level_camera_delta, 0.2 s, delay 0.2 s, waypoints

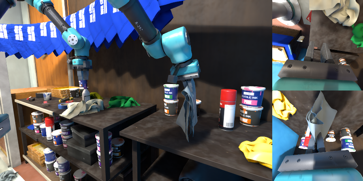R 214 72 552, 37 90 24, -81 18 56, 4. L -306 37 808, -1 100 -1, 57 1 82, 22. Camera 999, 0 14 99, 100 2 0

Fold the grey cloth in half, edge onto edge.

R500500500498500499496 L500500499501500500500
